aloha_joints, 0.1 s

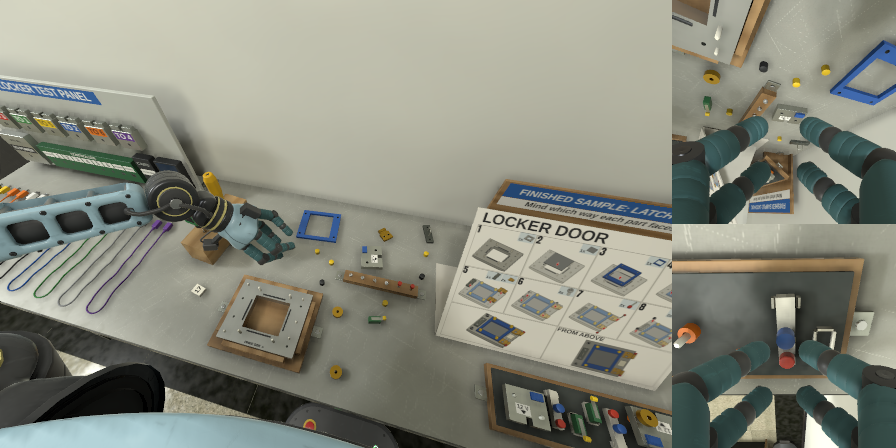R joints 47 100 -81 77 103 -67 64, 250 -657 59, -14 1 -99, 0 -100 -1, 19, tips 18 -17 131, 19 18 131, -19 17 131, -19 -16 131. L joints 68 89 -84 129 -80 42 58, 409 209 161, 29 -57 -77, 89 46 0, 21, tips 19 18 131, 19 -19 131, -19 -18 131, -19 18 131. Torso joints 770. Base. Camera 126 18 615, 61 16 -77, 25 -97 0
[1.181, 1.553, -1.459, 2.256, -1.400, 0.732, 1.013, 0.18, 0.019, 0.018, 0.131, 0.019, -0.019, 0.131, -0.019, -0.018, 0.131, -0.019, 0.018, 0.131, 0.815, 1.752, -1.416, 1.336, 1.803, -1.165, 1.117, 0.17, 0.018, -0.017, 0.131, 0.019, 0.018, 0.131, -0.019, 0.017, 0.131, -0.019, -0.016, 0.131, 0.770, 0.000, 0.000, 0.000]

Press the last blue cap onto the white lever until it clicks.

[1.181, 1.553, -1.459, 2.255, -1.400, 0.732, 1.013, 0.19, 0.019, 0.018, 0.131, 0.019, -0.019, 0.131, -0.019, -0.018, 0.131, -0.019, 0.018, 0.131, 0.815, 1.751, -1.416, 1.336, 1.803, -1.165, 1.117, 0.08, 0.018, -0.012, 0.131, 0.019, 0.012, 0.131, -0.019, 0.012, 0.131, -0.019, -0.012, 0.131, 0.770, 0.000, 0.000, 0.000]
